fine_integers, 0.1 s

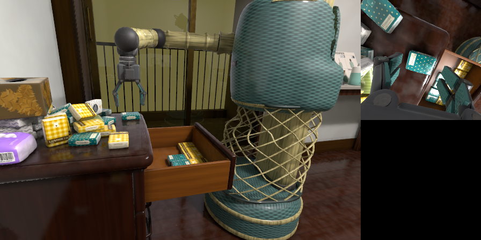R 692 185 720, 0 0 -100, -97 -24 0, 85. Base. Camera 580 924 872, -12 -95 -29, -99 12 3
69210,18458,72012,24684,-19397,50,8483,0,0,0

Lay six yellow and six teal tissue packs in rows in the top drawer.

69189,18543,70926,24646,-19414,38,8482,2,0,-3
